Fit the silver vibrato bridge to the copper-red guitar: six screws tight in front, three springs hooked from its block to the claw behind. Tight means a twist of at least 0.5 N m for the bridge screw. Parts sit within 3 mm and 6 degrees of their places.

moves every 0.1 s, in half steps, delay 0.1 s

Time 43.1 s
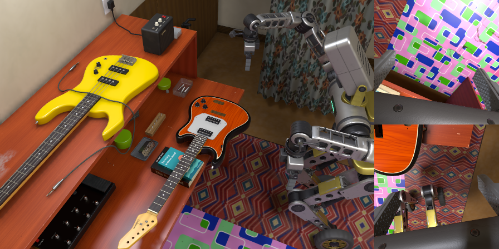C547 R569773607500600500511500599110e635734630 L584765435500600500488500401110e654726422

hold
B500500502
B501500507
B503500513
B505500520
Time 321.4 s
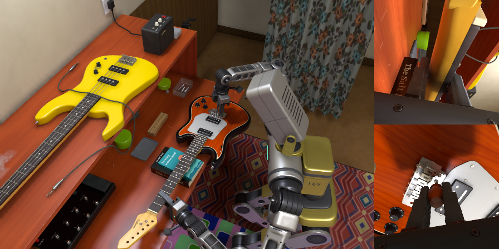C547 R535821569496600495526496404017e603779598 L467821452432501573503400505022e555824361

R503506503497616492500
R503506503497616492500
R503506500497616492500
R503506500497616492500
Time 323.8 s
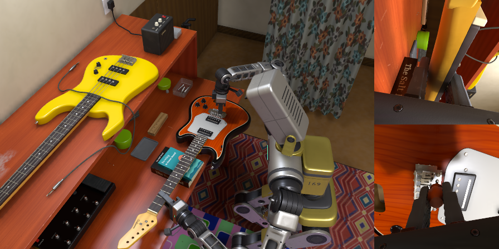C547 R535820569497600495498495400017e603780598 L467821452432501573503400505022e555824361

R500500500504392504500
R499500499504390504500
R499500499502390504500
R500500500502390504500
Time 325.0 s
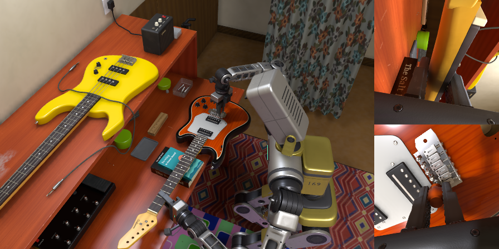C547 R535820569497600495562506578017e603779598 L467821452432501573503400505022e555824361

R500504500504392504500
R500506500503406503500
R500506500500484500500
R500506500498570496500
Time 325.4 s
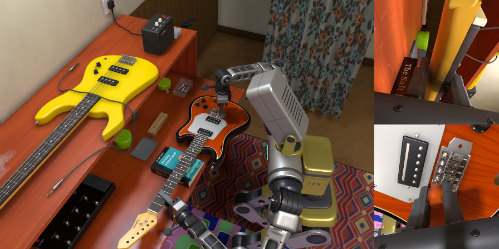C547 R536821569497600495489504599017e603780598 L467821452432501573503400505022e555824361

R500506500497610494500
R500506500497614494500
R500506500497594494492
R497506500498570496500
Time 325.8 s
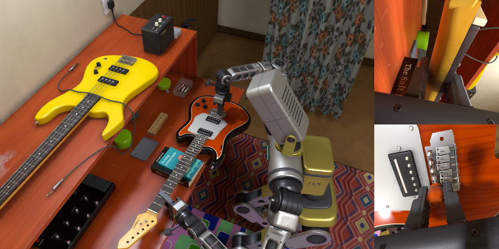C547 R536821569497600495548506587020e604778598 L467821452432502573503400505022e555824361

R497504503498558496500
R499504501497550497500
R499504501499532499500
hold
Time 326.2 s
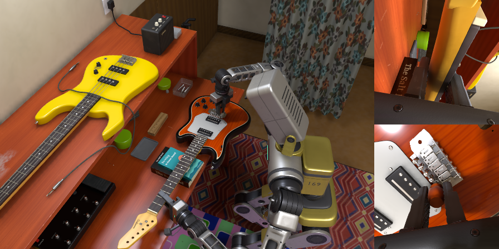C547 R535821569497600496580505560019e603780598 L467821452432501573503400505022e555824361

hold
R499504501499518499500
R499504501497534497500
R499504501497540497500
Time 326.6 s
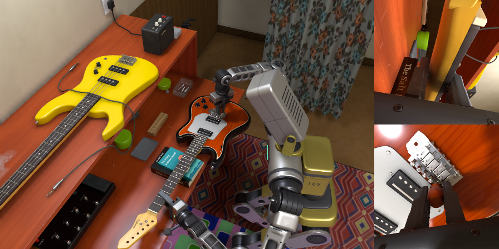C547 R536821569497600496584505555019e603780598 L467821452432501573503400505022e555824361

R499504501499538499500
R499504501499524499492
hold
hold
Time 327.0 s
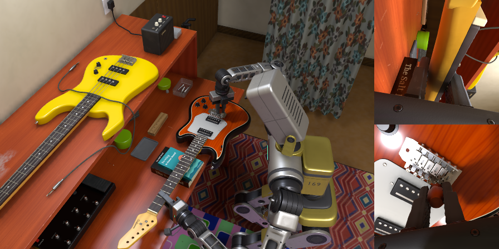C547 R535821569497600496594504533018e603780598 L467821452432501573503400505022e555824361

hold
hold
R499498501
R500492503500500500500
R500484503500464503500
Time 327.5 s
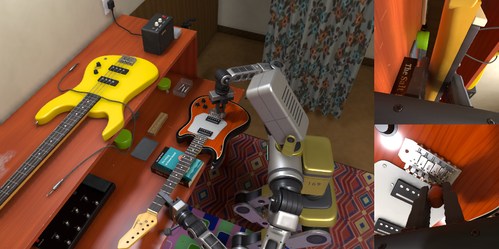C547 R535821569497600495595504531017e603781598 L467821452432501573503400505022e555824361

R500482500502422504500
R499482501503404503500
R496486504504402504500e482526499
R493492505503402506500e487512499
